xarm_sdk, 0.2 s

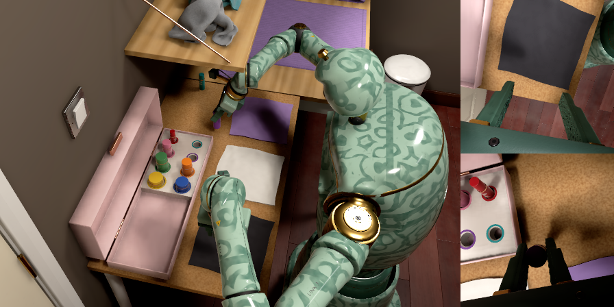R 530 -218 96, 47 1 -88, 2 -100 -1, 23. L 390 251 182, 1 -16 -99, -100 -1 -1, 60. Base. Camera 275 775 1113, 13 -63 -76, -98 -22 2
right.set_servo_cartesian([529.9, -218.2, 95.7, -179.7, -28.0, 1.1])
right.set_gripper_position(176)
left.set_servo_cartesian([389.7, 250.7, 182.5, -179.5, -9.1, -89.3])
left.set_gripper_position(461)
base.move(0.0, 0.0, 0.0)

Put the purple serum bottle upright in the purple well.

right.set_servo_cartesian([541.1, -184.4, 101.1, -179.6, -27.8, 1.9])
right.set_gripper_position(132)
left.set_servo_cartesian([389.9, 250.8, 182.3, -179.5, -9.1, -89.3])
base.move(-0.2, 0.0, 0.0)
